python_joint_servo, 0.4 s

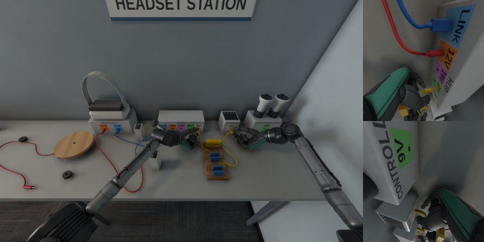R joints 26 33 -6 75 78 -69 114, 601 -265 44, 57 82 -4, -2 -4 -100, 9, tips 15 30 124, 15 64 125, 6 44 73, -10 40 66, -21 39 59. L joints 34 11 -39 83 41 -50 161, 595 -71 45, 62 -79 -3, 4 -1 100, 10, tips 15 -29 124, 15 -65 125, 7 -43 73, -10 -41 66, -22 -39 60. Torso joints 261. Base. Head 0 35. Camera 135 0 522, 75 0 -66, 0 -100 0
right.servo_j([0.455, 0.577, -0.105, 1.308, 1.363, -1.205, 1.990])
right.gripper.move(0.009)
right.move_thumb(0.015, 0.030, 0.124)
right.move_index(0.015, 0.064, 0.125)
right.move_middle(0.006, 0.044, 0.073)
right.move_ring(-0.010, 0.040, 0.066)
right.move_little(-0.021, 0.039, 0.059)
left.servo_j([0.589, 0.187, -0.679, 1.451, 0.723, -0.869, 2.802])
left.gripper.move(0.010)
left.move_thumb(0.015, -0.029, 0.124)
left.move_index(0.015, -0.065, 0.125)
left.move_middle(0.007, -0.043, 0.073)
left.move_ring(-0.010, -0.041, 0.066)
left.move_little(-0.022, -0.039, 0.060)
torso.move(0.261)
base.move(0.000, 0.000, 0.000)
head.move(0.001, 0.612)

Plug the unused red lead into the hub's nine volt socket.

right.servo_j([0.406, 0.673, -0.045, 1.473, 1.399, -1.290, 2.063])
right.move_middle(0.006, 0.044, 0.074)
left.servo_j([0.539, 0.239, -0.566, 1.691, 0.715, -1.075, 2.816])
left.move_thumb(0.015, -0.030, 0.124)
left.move_middle(0.006, -0.043, 0.074)
left.move_ring(-0.010, -0.040, 0.066)
left.move_little(-0.021, -0.039, 0.060)
